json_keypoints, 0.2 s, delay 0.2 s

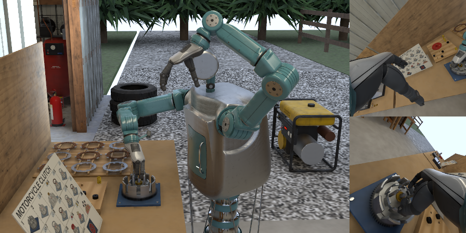R 416 69 81, 3 3 -100, 2 100 3, 21, tips 16 21 107, 18 70 108, 6 44 64. L 325 306 496, 0 0 -100, -100 0 0, 96, tips 15 12 123, 21 -106 124, 4 -106 125. Base. Camera 777 1563 776, -31 -91 -28, -95 33 0
{"right": {"points": [412.7, 64.8, 200.5, 416.0, 48.1, 80.0, 416.8, 89.2, 81.3], "thumb": [16.4, 21.1, 107.1], "index": [17.5, 69.9, 107.7], "middle": [6.2, 44.4, 64.2]}, "left": {"points": [325.3, 305.9, 615.8, 267.0, 305.9, 496.0, 383.0, 305.9, 495.7], "thumb": [15.2, 12.0, 123.1], "index": [21.2, -105.6, 124.2], "middle": [4.1, -106.2, 125.3]}, "base": [0.0, 0.0, 0.000]}

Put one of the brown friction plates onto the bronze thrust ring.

{"right": {"points": [414.4, 34.2, 235.3, 417.6, 19.2, 114.7, 419.7, 58.7, 116.3], "thumb": [16.5, 22.2, 107.0], "index": [16.7, 70.7, 107.7], "middle": [6.2, 43.7, 73.0]}, "left": {"points": [325.2, 306.0, 616.0, 266.9, 305.9, 496.2, 382.9, 306.0, 495.9]}, "base": [-0.1, 0.0, 0.000]}
